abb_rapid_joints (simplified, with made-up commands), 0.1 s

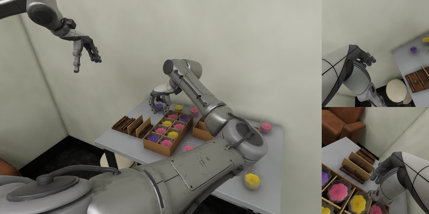R joints 59 43 -40 89 94 -74 -35, 698 -127 891, 1 8 -100, 14 99 8, 24, tips 15 30 134, 25 71 135, 7 70 135, -11 44 71. L joints 103 62 -73 98 -99 81 -120, 631 134 1114, 0 0 -100, -100 0 0, 104, tips 9 10 133, 25 -112 135, 6 -113 135, -11 -113 131. Torso joints 629. Base. Camera 46 -390 1339, 80 31 -52, 33 -94 -6
T_ROB_R: MoveAbsJ [59.3,43.5,-40.0,88.9,94.2,-73.5,-34.5], v10, fine, tool0;
T_ROB_R: g_MoveTo 24.1;
T_ROB_R: Set_thumb [15.2,30.1,134.5];
T_ROB_R: Set_index [25.3,70.7,135.3];
T_ROB_R: Set_middle [7.2,70.3,135.3];
T_ROB_R: Set_ring [-10.9,43.8,70.9];
T_ROB_L: MoveAbsJ [102.7,62.1,-72.5,97.6,-99.1,80.8,-120.3], v10, fine, tool0;
T_ROB_L: g_MoveTo 103.7;
T_ROB_L: Set_thumb [8.8,9.9,133.1];
T_ROB_L: Set_index [24.9,-112.5,134.8];
T_ROB_L: Set_middle [6.5,-112.6,135.3];
T_ROB_L: Set_ring [-11.4,-113.2,131.3];
Set_torso [629.2];
Set_base [0.0,0.0,0.0];

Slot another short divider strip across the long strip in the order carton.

T_ROB_R: MoveAbsJ [60.8,39.6,-42.8,91.1,90.2,-70.6,-28.4], v400, fine, tool0;
T_ROB_R: g_MoveTo 23.8;
T_ROB_R: Set_thumb [15.6,30.1,134.6];
T_ROB_R: Set_middle [7.2,69.9,135.4];
T_ROB_R: Set_ring [-10.8,43.6,70.7];
